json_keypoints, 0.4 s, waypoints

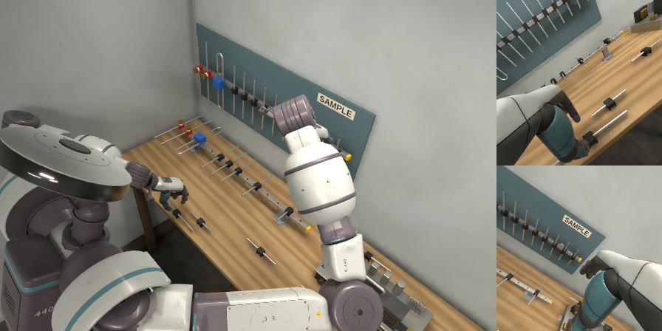R 687 -157 503, 0 0 -100, 100 0 0, 119, tips 21 -14 152, 30 130 154, 6 130 155. L 480 284 74, 4 -1 -100, -99 11 -4, 26, tips 21 -26 153, 22 -90 155, 9 -54 93. Base. Camera 10 -599 1211, 51 52 -68, 74 -68 4
{"right": {"points": [687.6, -156.6, 623.2, 617.9, -157.2, 503.3, 756.9, -157.0, 503.1], "thumb": [21.3, -13.6, 151.9], "index": [29.9, 129.6, 153.6], "middle": [5.7, 130.2, 154.5]}, "left": {"points": [475.3, 284.8, 194.0, 457.2, 286.7, 73.1, 503.1, 281.4, 75.0], "thumb": [21.3, -25.8, 153.0], "index": [21.8, -90.3, 154.7], "middle": [8.8, -54.5, 93.2]}, "base": [0.0, 0.0, 0.000]}

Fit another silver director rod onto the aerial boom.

{"right": {"points": [687.6, -156.8, 623.1, 618.0, -156.8, 503.2, 757.0, -156.8, 503.1], "thumb": [21.2, -13.5, 151.9]}, "left": {"points": [473.0, 283.3, 190.2, 455.5, 285.1, 69.2, 501.9, 283.4, 71.4], "thumb": [21.5, -25.4, 153.7], "index": [22.4, -90.1, 154.7], "middle": [8.8, -54.6, 93.2]}, "base": [0.2, -0.2, -0.001]}
